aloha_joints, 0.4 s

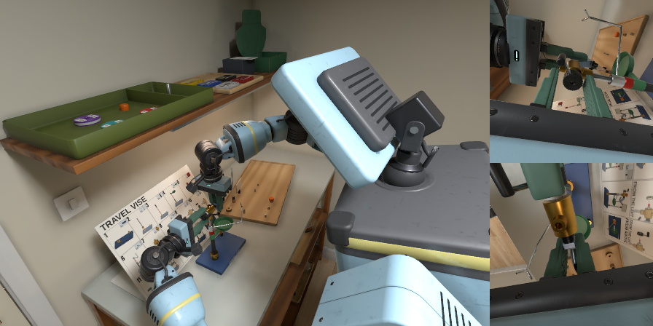R joints 120 10 -110 70 -71 84 -37, 543 -62 222, -1 -7 -100, 100 4 -1, 13. L joints 53 13 -23 78 -72 70 -158, 541 18 238, 2 -100 0, 0 0 -100, 36. Torso joints 494. Base. Camera 86 508 782, 45 -75 -48, -87 -49 -4
[0.928, 0.235, -0.407, 1.367, -1.248, 1.219, -2.755, 0.33, 2.088, 0.175, -1.918, 1.217, -1.231, 1.462, -0.650, 0.12, 0.494, 0.000, 0.000, 0.000]

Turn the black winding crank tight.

[0.918, 0.277, -0.399, 1.379, -1.208, 1.230, -2.597, 0.33, 2.090, 0.176, -1.917, 1.221, -1.230, 1.462, -0.651, 0.00, 0.494, 0.000, 0.000, 0.000]
